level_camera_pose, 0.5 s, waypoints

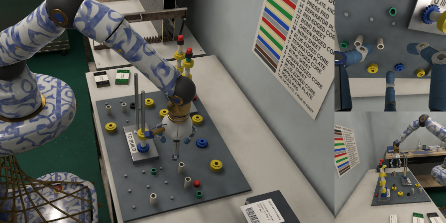R 56 774 703, 0 99 16, 2 -16 99, 65, tips 0 -41 147, 35 20 147, -35 20 146. Base. Camera 913, 3 67 74, 100 -4 0
R514694426500599516502484599065t500500500i500500500m500500500 B500500500

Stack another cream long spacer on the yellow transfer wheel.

R521709425500600500506500600065
